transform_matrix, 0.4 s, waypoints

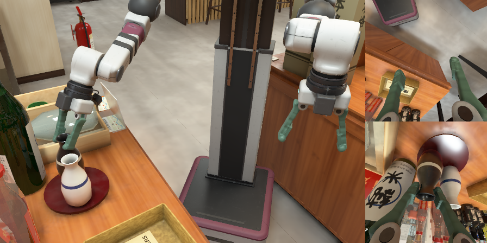R 501 -368 793, 46 -21 -86, 42 91 0, 31. L 467 212 896, 0 0 -100, 0 100 0, 100. Camera 1074 118 1307, -80 -24 -55, -29 96 0
right matrix: -0.783 0.423 0.457 0.501 0.366 0.906 -0.211 -0.368 -0.504 0.002 -0.864 0.793; gripper: 0.031
left matrix: -1.000 0.000 0.000 0.467 0.000 1.000 0.001 0.212 0.000 0.001 -1.000 0.896; gripper: 0.100

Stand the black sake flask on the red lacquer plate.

right matrix: -0.783 0.423 0.457 0.501 0.366 0.906 -0.211 -0.368 -0.503 0.002 -0.864 0.787; gripper: 0.056
left matrix: -1.000 0.000 0.000 0.467 0.000 1.000 0.000 0.212 0.000 0.000 -1.000 0.896
